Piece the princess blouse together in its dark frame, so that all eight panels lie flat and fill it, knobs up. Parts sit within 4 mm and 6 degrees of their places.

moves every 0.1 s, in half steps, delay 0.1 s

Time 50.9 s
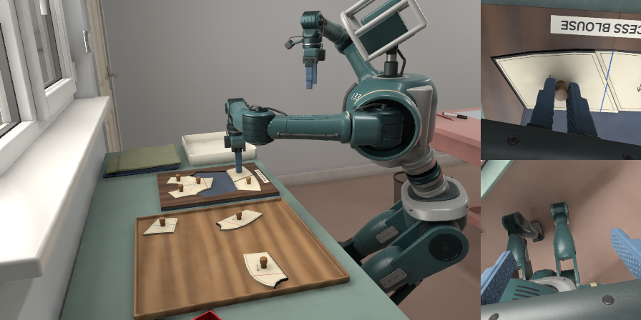C517 R557550617500600500528500596110e601515675 L491614583499600498507498400015e508559512

L500504500
hold
L500502500500498500500
hold
L500502500500500500500
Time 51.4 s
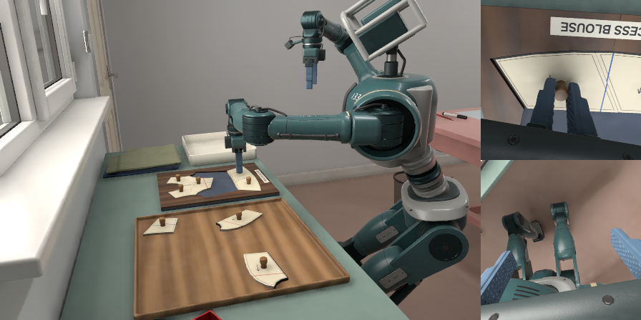C517 R557550617500600500528500596110e601515675 L491615584499600498507498400015e508559512

L502502499500500500512
hold
hold
hold
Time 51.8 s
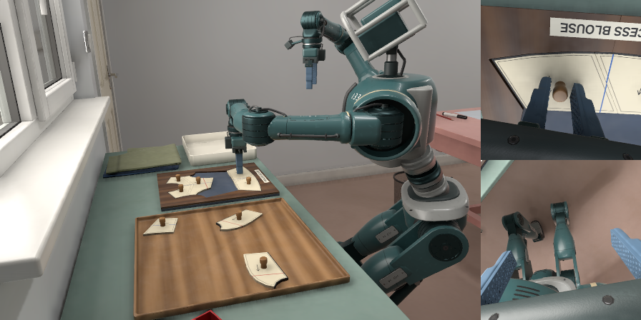C517 R557550617500600500528500596110e601515675 L492615583499600498507498400027e508559511

L498496501500500500516
L500476500
L501452494
L504438466
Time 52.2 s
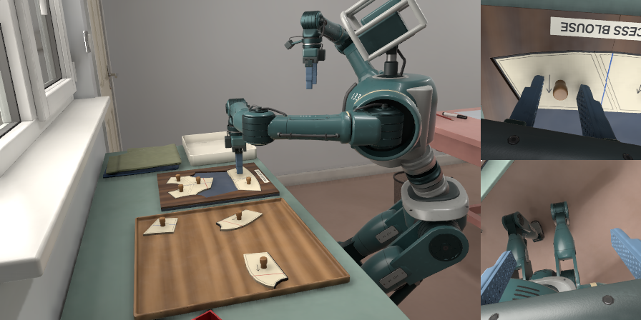C517 R557550617500600500528500596110e601515675 L492612583499600498507498400043e508557511

L506438434
L506460405
L510486392
L511502386
